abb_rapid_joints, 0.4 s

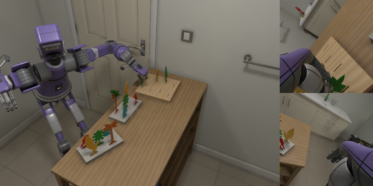R joints 157 78 -69 116 -81 108 -141, 377 -326 357, 0 0 -100, 100 0 0, 96, tips 15 -12 123, 21 106 124, 4 106 125, -13 107 122. L joints 143 114 -103 131 52 -81 35, 341 517 92, -12 27 -95, -91 -42 0, 0, tips 15 -38 125, 21 -52 126, 4 -52 125, -12 -49 122. Torso joints 363. Base. Camera 1410 -376 1042, -62 50 -61, 63 78 0
T_ROB_R: MoveAbsJ [157.2,77.7,-68.8,115.6,-81.2,108.3,-140.7], vmax, fine, tool0;
T_ROB_R: g_MoveTo 96.0;
T_ROB_R: Set_thumb [14.9,-12.0,123.1];
T_ROB_R: Set_index [21.1,105.6,124.2];
T_ROB_R: Set_middle [3.9,106.3,125.3];
T_ROB_R: Set_ring [-12.5,106.7,121.6];
T_ROB_L: MoveAbsJ [142.8,114.3,-103.4,130.5,51.8,-81.5,35.1], vmax, fine, tool0;
T_ROB_L: g_MoveTo 0.0;
T_ROB_L: Set_thumb [15.2,-38.4,124.7];
T_ROB_L: Set_index [21.5,-51.8,125.9];
T_ROB_L: Set_middle [3.9,-52.2,125.3];
T_ROB_L: Set_ring [-12.2,-49.3,121.9];
Set_torso [362.7];
Set_base [0.0,0.0,0.0];

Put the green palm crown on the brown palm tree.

T_ROB_R: MoveAbsJ [157.5,77.4,-68.6,115.2,-81.1,108.6,-140.8], vmax, fine, tool0;
T_ROB_L: MoveAbsJ [145.1,105.5,-99.4,132.2,60.2,-82.7,29.8], vmax, fine, tool0;
T_ROB_L: g_MoveTo 0.1;
T_ROB_L: Set_thumb [16.2,-43.4,122.7];
T_ROB_L: Set_index [21.1,-48.3,124.7];
T_ROB_L: Set_middle [3.9,-51.7,125.2];
T_ROB_L: Set_ring [-12.9,-48.8,121.4];
Set_torso [360.4];
